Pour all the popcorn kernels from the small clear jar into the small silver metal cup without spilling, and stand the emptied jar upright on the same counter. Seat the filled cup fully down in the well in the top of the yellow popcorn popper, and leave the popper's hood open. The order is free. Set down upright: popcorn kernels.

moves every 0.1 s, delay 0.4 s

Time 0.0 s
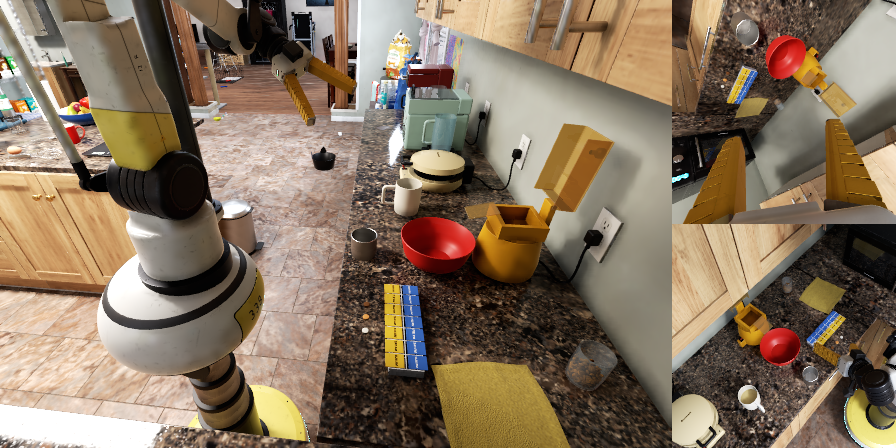C534 R502549443569557455570465562111e423472377

hold
R500502500
R500506500e500506500
R500513500e500514499
R500519500e500520499
R500524500e500521501
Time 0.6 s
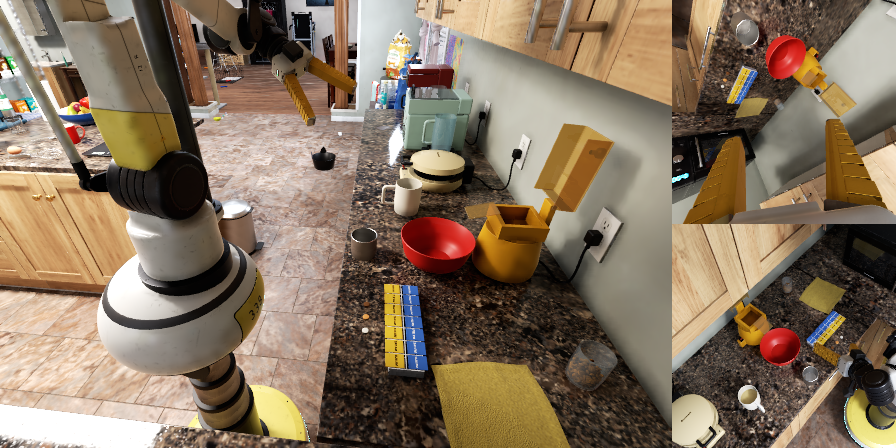C534 R502549443569557455570465562111e423472377

R500526500e501521502
R500523500e500521501
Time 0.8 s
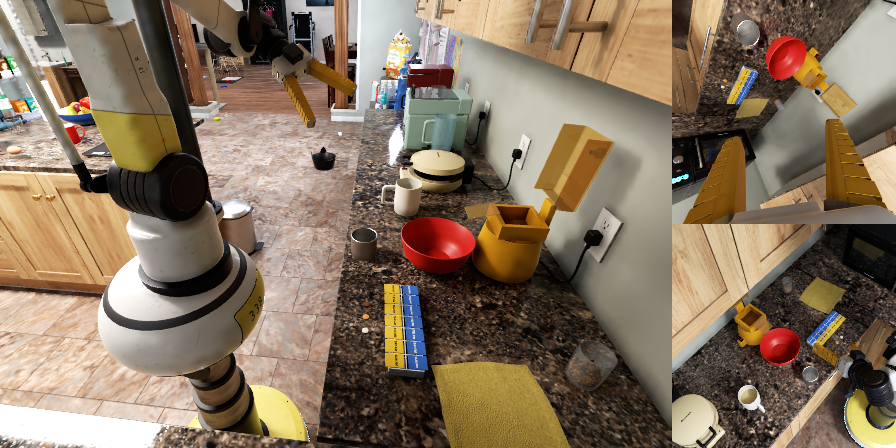C534 R502551443569557455570465562111e423473377

R500522500e500521501
R500521500e500522500
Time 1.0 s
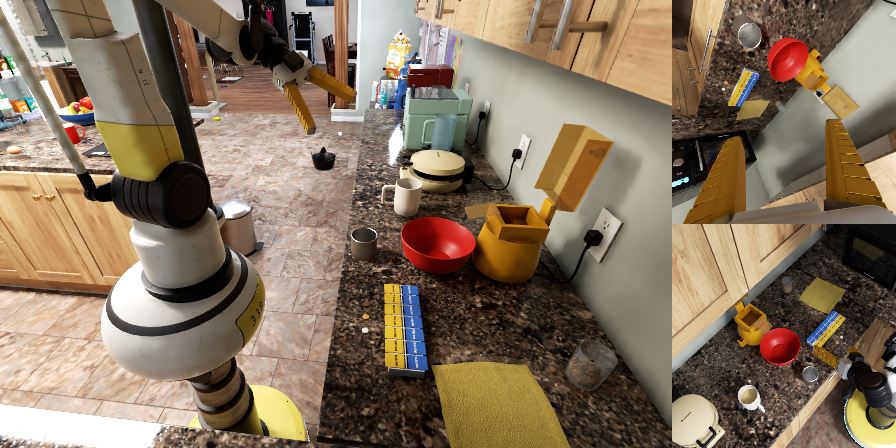C534 R502556443569557455570465562111e423477377

R500523500e500522500
R500521500e500522500
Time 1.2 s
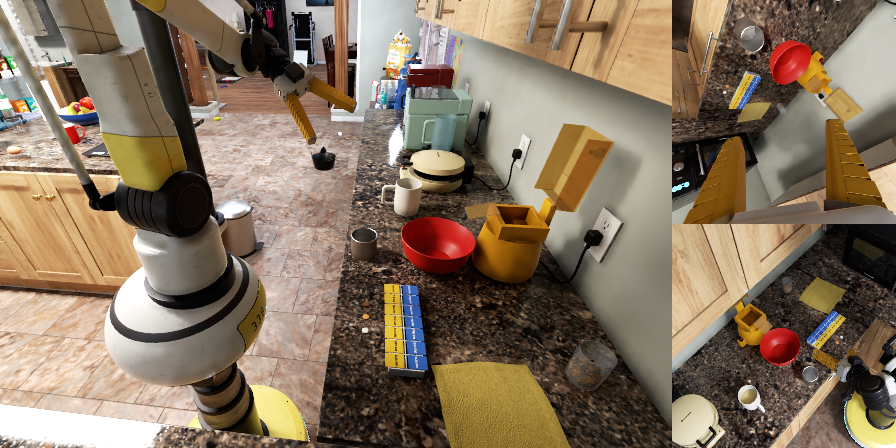C534 R502561443569557455570465562111e423482377

R500520500e500521499
R500520500e500521500
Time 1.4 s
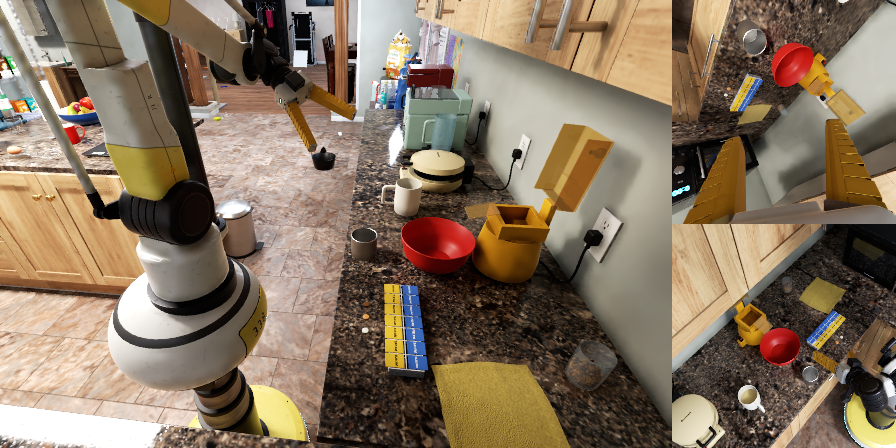C534 R502566442569557455570465562111e423486378

R500522500e500522500
R500522500e500522500
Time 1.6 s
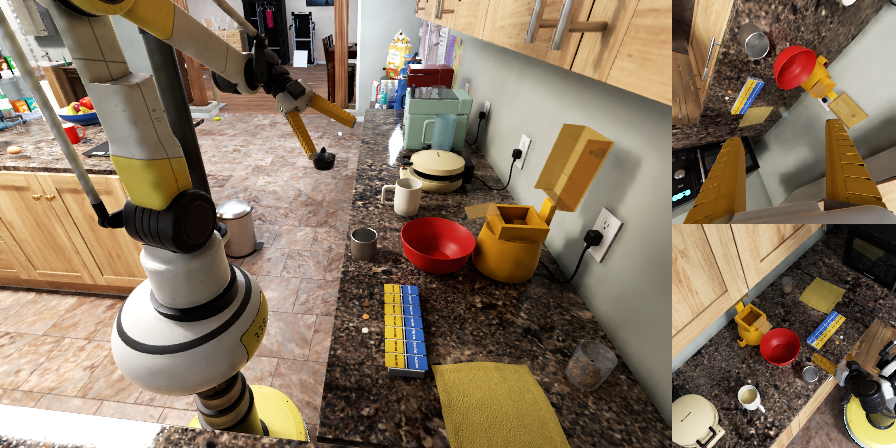C534 R502571443569557455570465562111e423491378

R500521500e500522500
R500521500e500522500
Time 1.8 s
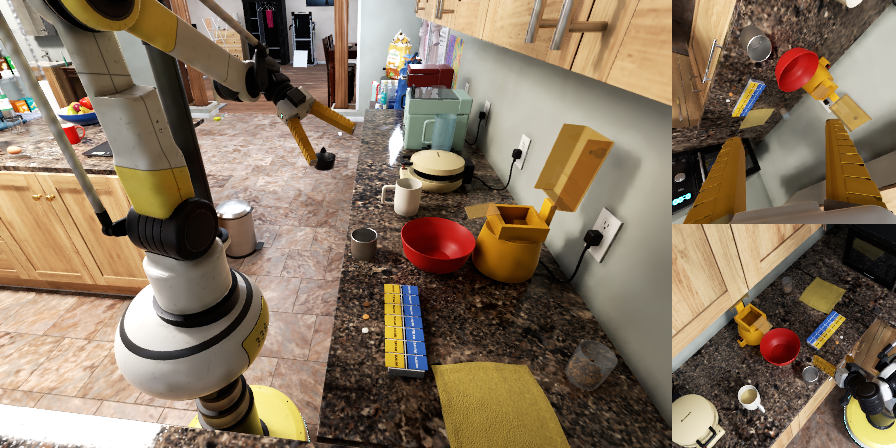C534 R502575443569557455570465562111e423495377

R500521500e500522499
R500516500e499522497
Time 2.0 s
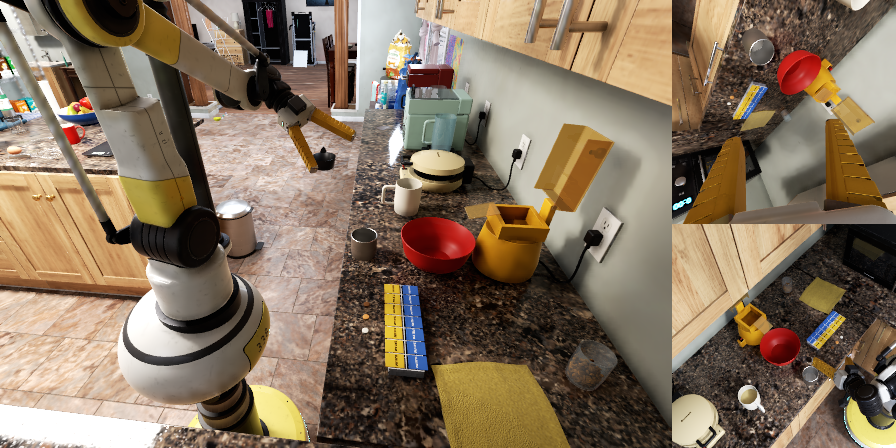C534 R502579443569557455570465562111e423499378

R500509500e499515497
hold
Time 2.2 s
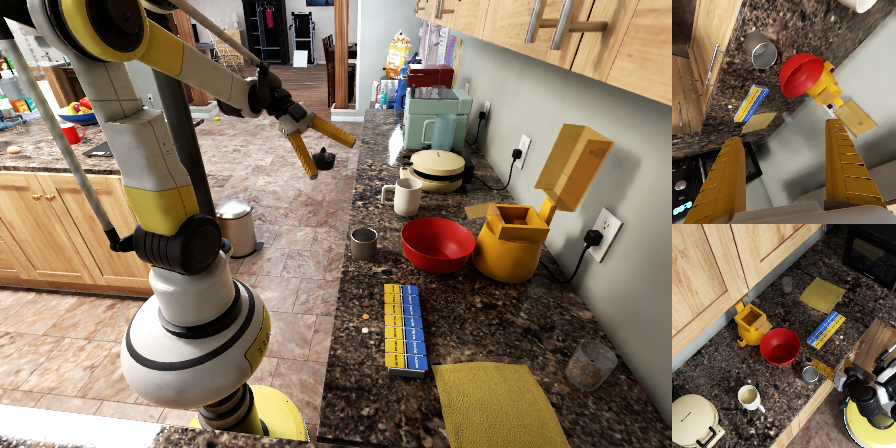C534 R502584443569557455570465562111e423504377

hold
hold
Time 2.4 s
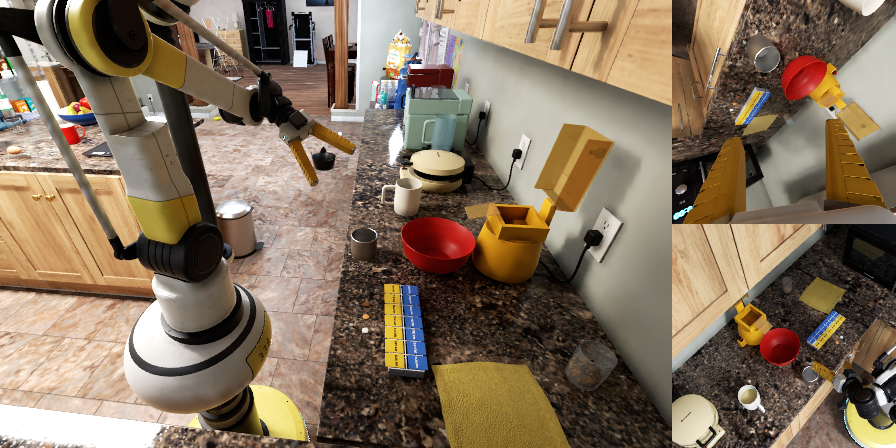C534 R502588443569557455570465562111e423509377

hold
hold
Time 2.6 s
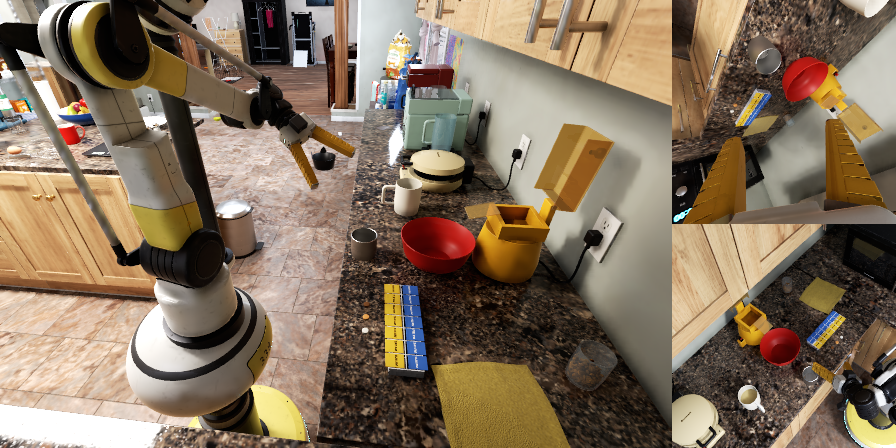C534 R502589443569557455570465562111e422513377

R508501495
R518503489501501500500
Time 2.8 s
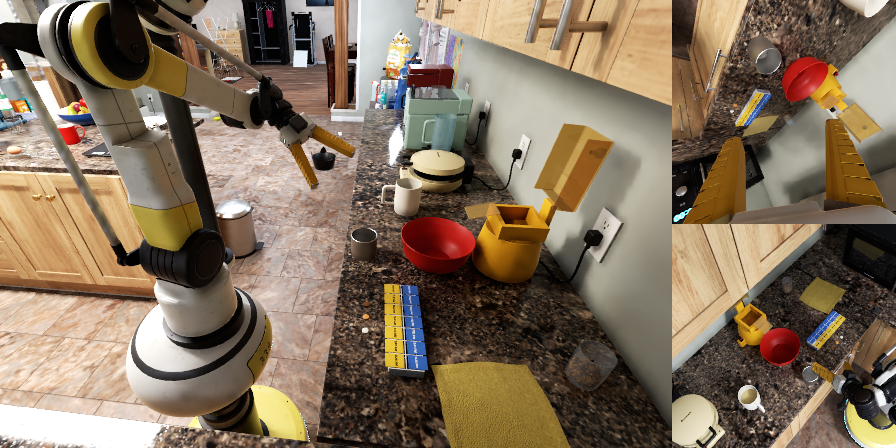C534 R502589443569557455570465562111e422512376

R529505481503503500500
R536507476506506499500
R538509472510510498500
